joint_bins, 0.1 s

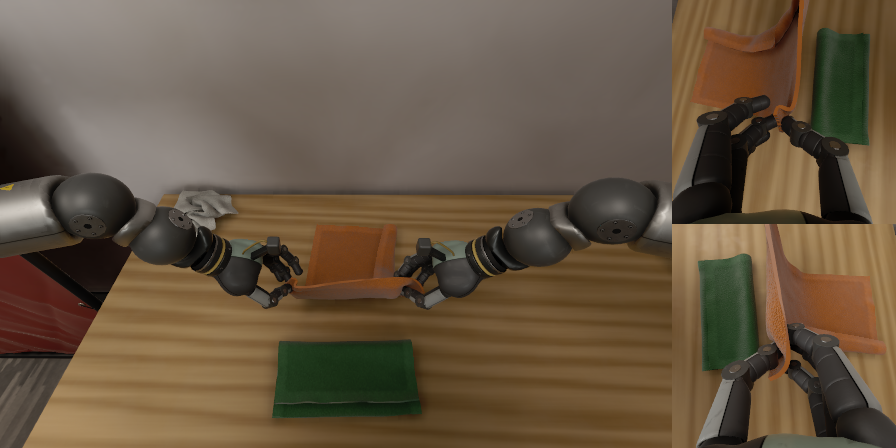R joints 99 69 -108 136 -45 2 155, 409 -130 947, 14 57 -81, 99 -5 13, 0, tips 0 -5 144, 23 -4 144, 0 12 149, -23 -8 142. L joints 90 63 -97 136 -49 -3 160, 412 94 948, 14 -57 -81, -99 -5 -14, 0, tips 0 5 142, 23 -24 147, 0 -11 148, -23 -24 147. Torso joints 718. Base. Head 0 49. Camera 132 0 1442, 66 0 -75, 0 -100 0

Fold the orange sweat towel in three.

126 128 127 129 127 128 128 0 128 128 128 128 128 128 128 128 128 128 128 128 126 128 127 129 128 128 128 1 128 128 128 128 128 128 128 128 128 128 128 128 128 128 128 128 128 128
